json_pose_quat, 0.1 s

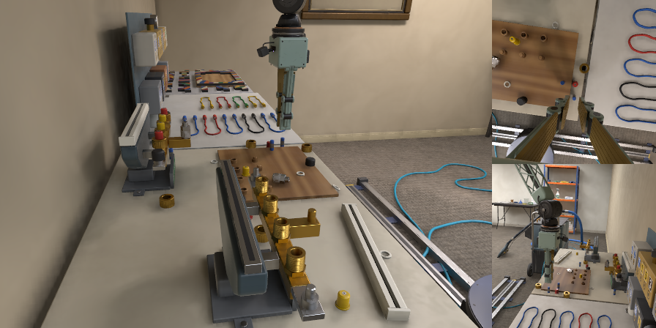R 841 -339 87, 0 0 -100, 1 -100 0, 24. Base. Camera 1117 659 379, -15 -91 -39, -99 16 1
{"arm": {"position": [0.841, -0.339, 0.087], "rotation": [0.000, -1.000, -0.004, 0.001], "gripper": 0.024}, "base": [0.000, 0.000, 0.000]}

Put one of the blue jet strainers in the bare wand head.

{"arm": {"rotation": [-0.002, -1.000, -0.004, -0.001]}}
